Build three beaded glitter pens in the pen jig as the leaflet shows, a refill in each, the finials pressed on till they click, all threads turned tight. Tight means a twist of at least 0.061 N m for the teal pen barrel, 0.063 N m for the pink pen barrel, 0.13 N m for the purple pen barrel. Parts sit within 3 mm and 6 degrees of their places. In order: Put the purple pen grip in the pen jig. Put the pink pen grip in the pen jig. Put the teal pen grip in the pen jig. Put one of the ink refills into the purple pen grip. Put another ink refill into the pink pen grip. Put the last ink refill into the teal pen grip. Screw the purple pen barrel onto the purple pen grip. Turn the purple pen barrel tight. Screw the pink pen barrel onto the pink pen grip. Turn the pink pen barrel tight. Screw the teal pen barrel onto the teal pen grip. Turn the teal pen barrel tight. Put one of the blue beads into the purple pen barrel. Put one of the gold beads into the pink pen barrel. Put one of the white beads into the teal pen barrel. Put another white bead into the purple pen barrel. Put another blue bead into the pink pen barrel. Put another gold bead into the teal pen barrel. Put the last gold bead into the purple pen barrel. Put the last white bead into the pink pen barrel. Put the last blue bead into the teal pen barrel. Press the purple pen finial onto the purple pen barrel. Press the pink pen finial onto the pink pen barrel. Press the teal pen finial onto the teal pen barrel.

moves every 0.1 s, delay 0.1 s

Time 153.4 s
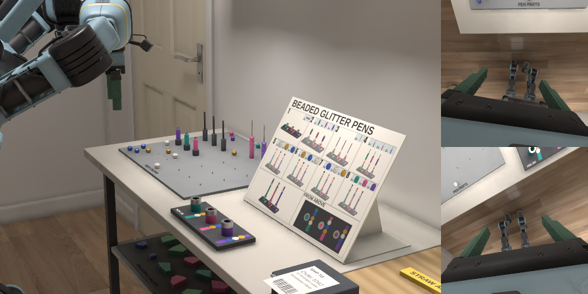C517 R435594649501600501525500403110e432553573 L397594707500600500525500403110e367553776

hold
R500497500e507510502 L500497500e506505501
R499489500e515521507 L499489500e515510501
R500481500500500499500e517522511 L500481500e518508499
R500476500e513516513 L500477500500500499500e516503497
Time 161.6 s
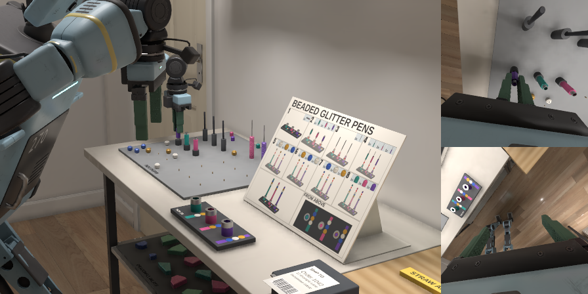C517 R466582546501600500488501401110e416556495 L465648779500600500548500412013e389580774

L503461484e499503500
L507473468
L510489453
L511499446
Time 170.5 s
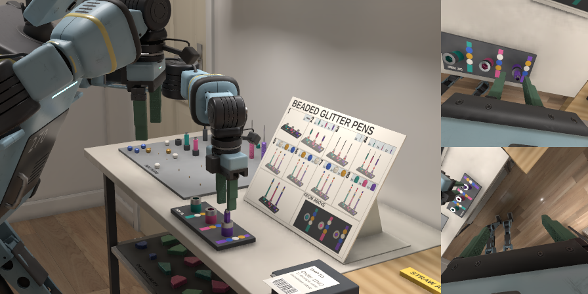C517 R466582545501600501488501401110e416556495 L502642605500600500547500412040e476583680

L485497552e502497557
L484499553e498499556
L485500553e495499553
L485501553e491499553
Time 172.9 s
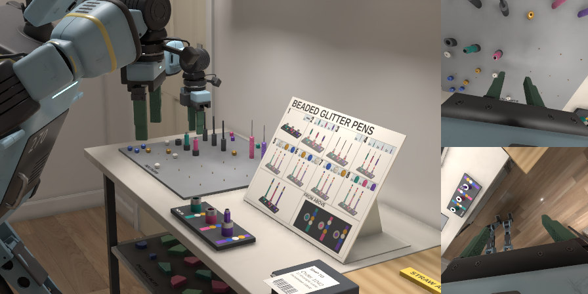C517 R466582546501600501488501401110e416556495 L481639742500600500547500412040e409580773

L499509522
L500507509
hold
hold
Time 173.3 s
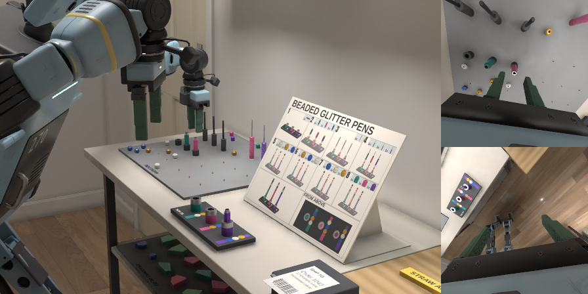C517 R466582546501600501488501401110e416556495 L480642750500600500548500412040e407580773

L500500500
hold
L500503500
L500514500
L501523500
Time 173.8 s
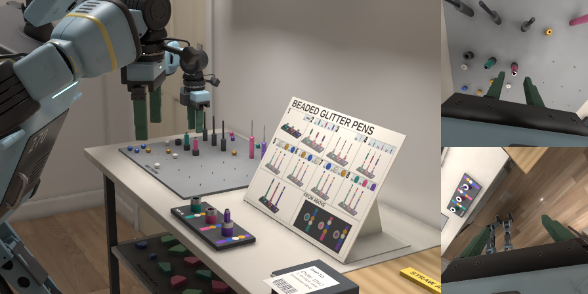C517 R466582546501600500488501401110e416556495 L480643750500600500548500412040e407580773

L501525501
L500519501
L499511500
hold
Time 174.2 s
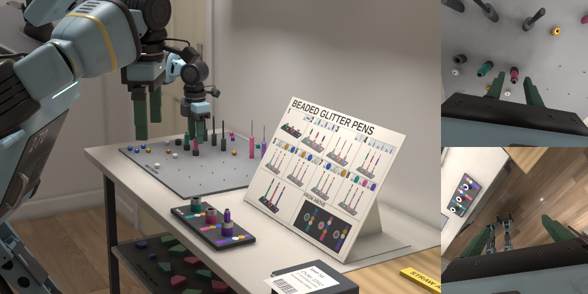C517 R466582546501600500488501401110e416556495 L480652750500600500548500412040e409581773

hold
L500500500500500500469
hold
hold
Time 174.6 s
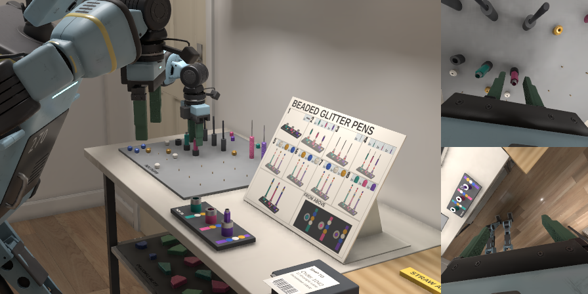C517 R466582546501600500488501401110e416556495 L480652750500600500548500412024e409581773

hold
hold
L500492499
L500481497
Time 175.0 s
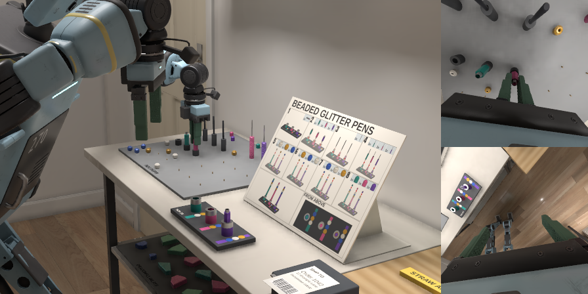C517 R466582546501600500488501401110e416556495 L480652750500600500548501412013e409581773

L502480482
L504488462
L506495448
L506497445e530501493
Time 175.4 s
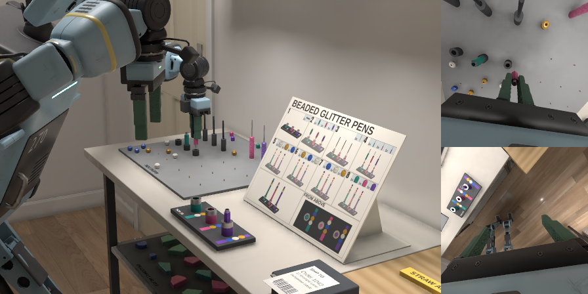C517 R466582546501600500488501401110e416556495 L481646740500600501548501412013e414581771

L505497445499501500500e532498490
L505496445
L505497444
L506497445
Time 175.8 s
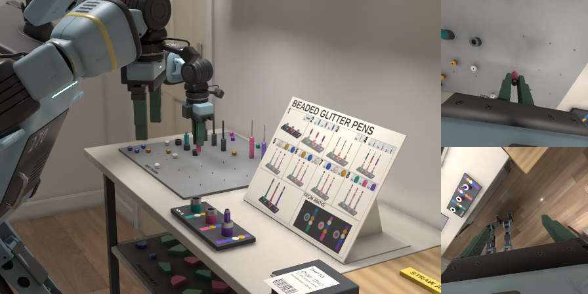C517 R466582546501600500488501401110e415556495 L484644716500600500547500412013e429581766

L506497445
L505497445e540499474
L505497445e540497470
L505496445e539499466
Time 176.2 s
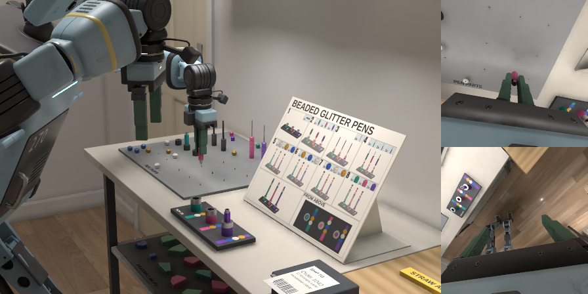C517 R466582546501600500488501401110e416556495 L486643692500600500547500412013e447581755

L505497445e538500462
L505498445e535500461
L505497445e532500459
L506496445e529500456
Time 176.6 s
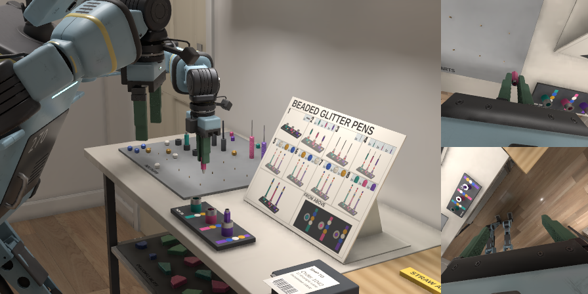C517 R466582546501600500488501401110e416556495 L489642669500600501547500412013e462581737

L506496445499501500500e526500453
L505497445e523499451
L505497445
L505497445500500500500
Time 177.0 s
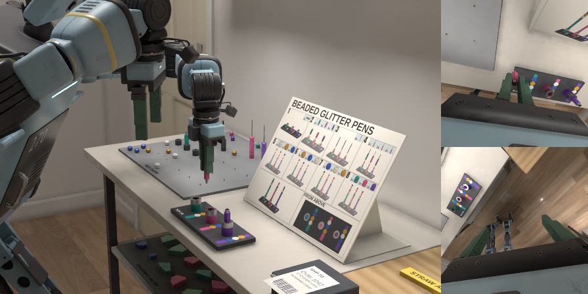C517 R466582546501600500488501401110e416556495 L491640645500600500547500412013e472581717

L505496445
L505497446
L504502456e504499459
L503508471
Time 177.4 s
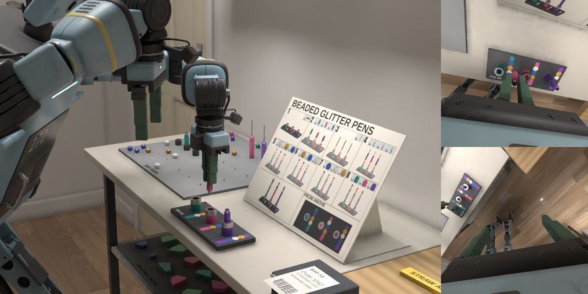C517 R466582546501600500488501401110e416556495 L494639622499600501547501412013e476581695

L502508486
hold
L500501499
L500500500
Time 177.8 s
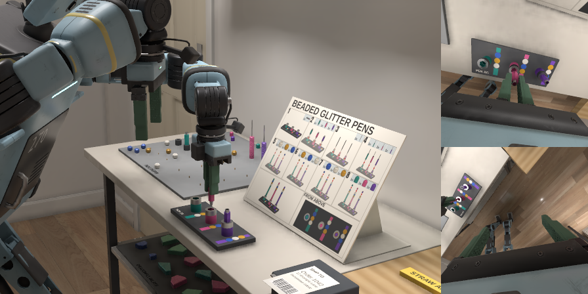C517 R466582546501600500488501401110e416556495 L494642616500600500547500412013e476582691

hold
L500501501
L500504500
L500506500
L499506500
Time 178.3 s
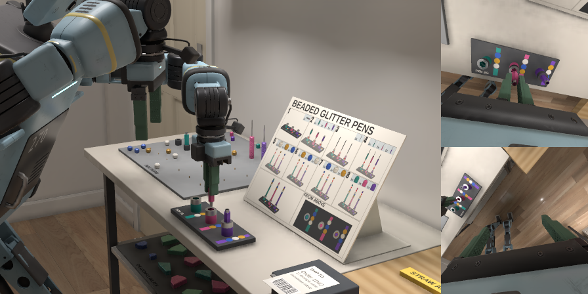C517 R466582546501600500488501401110e415556495 L494643616500600500547500412013e476583691

L499505500
L500506500
L500506500
L500506500
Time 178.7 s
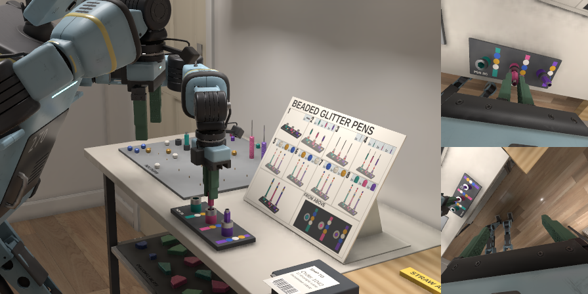C517 R466582546501600500488501401110e415556495 L494645616500600500547500412013e476584691

L500506500
L500506500
L500506500
L500505500
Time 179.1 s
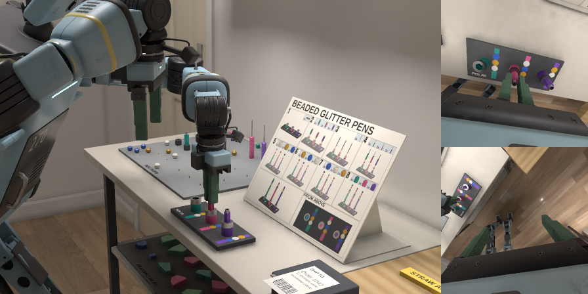C517 R466582546501600500488501401110e415556495 L494648616500600500547500412013e476586691

L500499500
hold
hold
hold
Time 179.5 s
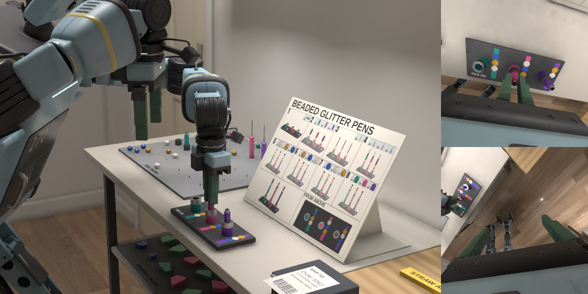C517 R466582546501600500488501401110e415556495 L494648616500600500547500412013e476585691

hold
hold
hold
L500501501
hold
L500501500
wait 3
L501500500
hold
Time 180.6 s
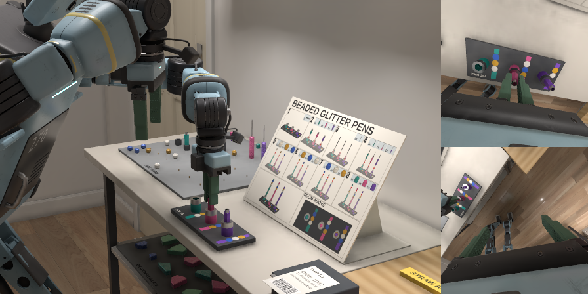C517 R466582546501600500488501401110e415556495 L494648616500600500547500412013e476586691

hold
hold
L500500500
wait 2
L500501500
L500504500
L500506500
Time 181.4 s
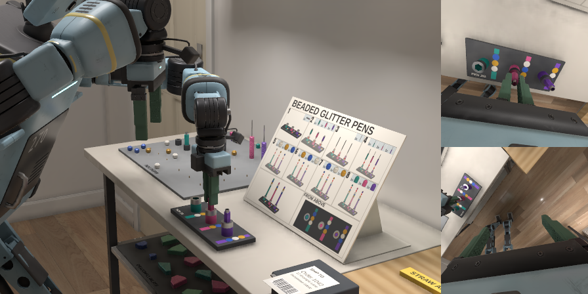C517 R466582546501600500488501401110e415556495 L494649616500600500547500412013e476586691

L500506500
L500504500
hold
L500501500
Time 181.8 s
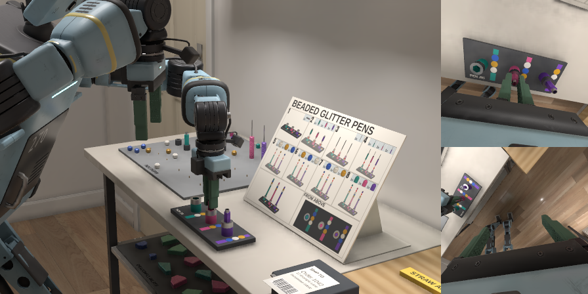C517 R466582546501600500488501401110e415556495 L494650616500600500547500412013e476587691

hold
L500501500500500500513
hold
hold
hold
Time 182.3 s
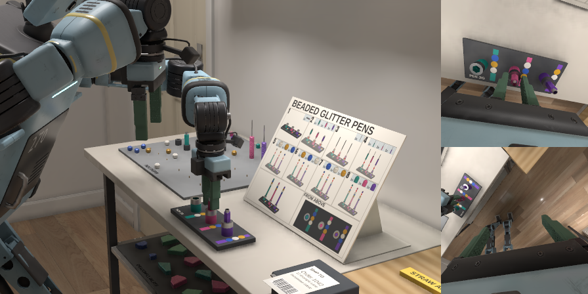C517 R466582546501600500488501401110e415556495 L494651616500600500547500412026e476587691

L500499500
L500491500
L500479501500500500514
L498476516
L495482536
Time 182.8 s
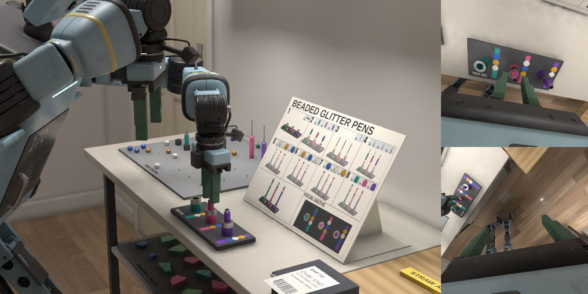C517 R466582546501600501488501401110e415556495 L493644619500600500547500412040e476584694

L494491550e495492550
L493497556e491494553
L492499557e486497555
L492499556e482498554
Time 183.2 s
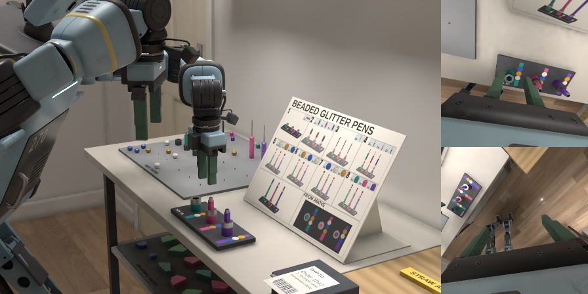C517 R466582546501600501488501401110e415556495 L490641641500600500547500412040e472582716

L493499556e479498551
L493499557e475499550
L492499556e471499548
L492499556e467498547
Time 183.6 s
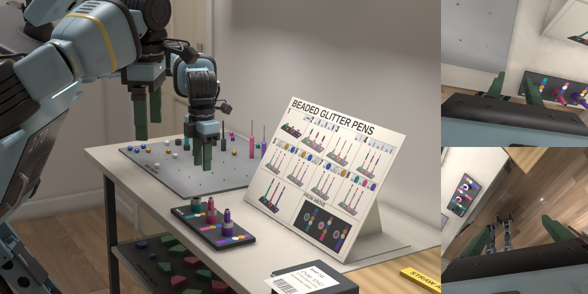C517 R466582546501600501488501401110e415556495 L487641666500600500547500412040e461581738

L493500556e464498544
L493500557e461499541
L493499556e459498537
L492499557501499500500
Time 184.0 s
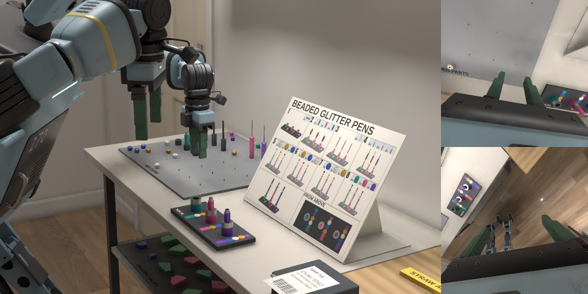C517 R466582546501600501488501401110e415556495 L483641690500600500547500412040e445580756

L492498556
L492499556
L492499556
L492500557
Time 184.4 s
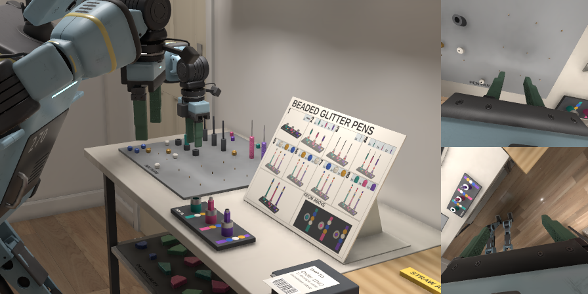C517 R466582546501600501488501401110e415556494 L480640714500600500547500412040e425580768

L493499557
L493499557
L492499556
L492499556
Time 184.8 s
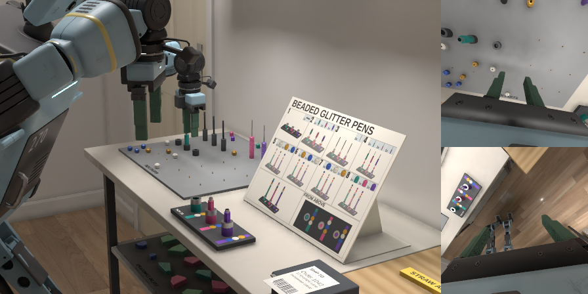C517 R466582546501600501488501401110e415556495 L476640738500600500547500412040e408580773

L493499556
L493499555e476501503
L493503545e483502502
L495509531e490502502
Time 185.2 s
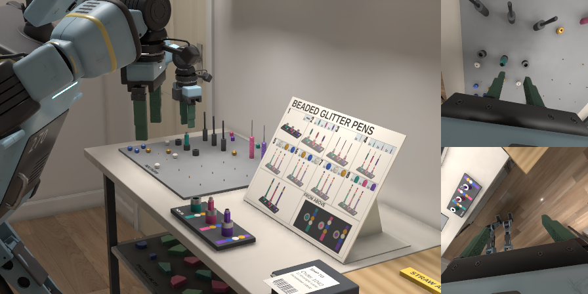C517 R466582546501600501488501401110e416557495 L473640760500600500547500412040e398580774

L499508517
L500505506
hold
hold
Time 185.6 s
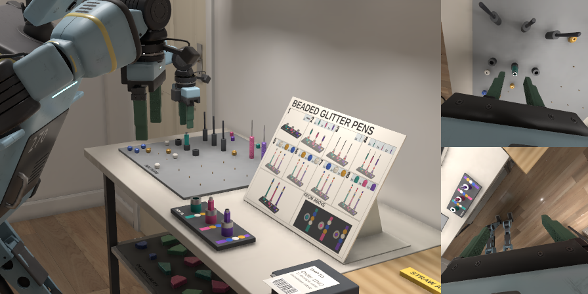C517 R466582546501600500488501401110e416556495 L473642765500600500547500412040e397580774

hold
hold
L500512499
L500523499500499500500
L500525500
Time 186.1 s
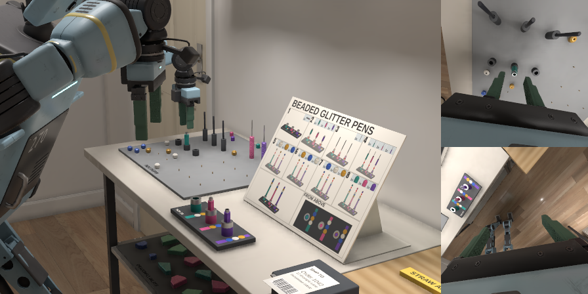C517 R466582546501600501488501401110e416556495 L473645765500600500548500412040e397580774

L500519500
L500512500
hold
hold
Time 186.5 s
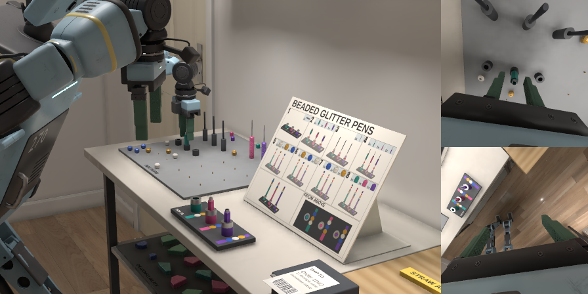C517 R466582546501600500488501401110e416556495 L473652764500600500548500412040e399580774

L500500500500500500470
hold
hold
hold
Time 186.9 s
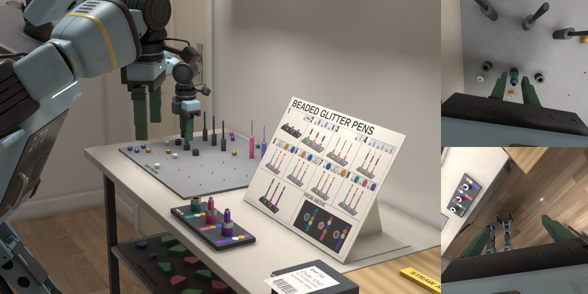C517 R466582546501600500488501401110e416556495 L473652764500600500548500412016e399580774

hold
hold
L500498500
L500489499
L500480495
